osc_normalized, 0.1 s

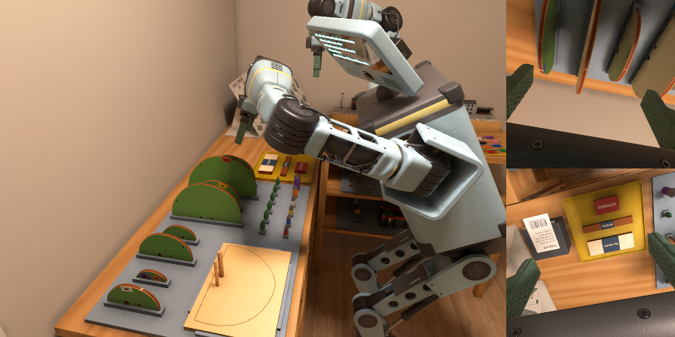R 352 -251 395, 0 0 -100, 0 100 0, 110. L 552 64 255, 34 1 -94, 0 100 1, 110. Base. Camera 288 1016 635, 21 -86 -46, -97 -23 -2

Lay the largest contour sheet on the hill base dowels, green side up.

[0.000, 0.000, 0.000, 0.000, 0.000, 0.000, -1.00, 0.019, -0.001, -0.052, -0.005, -0.003, 0.002, -0.33, 0.000, 0.000, 0.000]
